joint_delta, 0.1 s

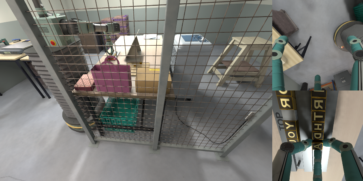R joints 79 51 -100 97 -125 86 138, 489 -309 38, -1 0 -100, 43 90 0, 20, tips 0 -21 146, 18 10 146, -10 6 143. L joints 91 -15 75 97 -45 -132 55, 468 414 269, 0 0 -100, 0 -100 0, 142, tips 0 82 147, 71 -41 147, -71 -41 147. Torso joints 356. Base. Camera -905 -906 579, 76 16 -63, 17 -98 -5

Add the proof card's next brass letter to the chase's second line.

R495500500499498496503485t501517492i485482489m503496498
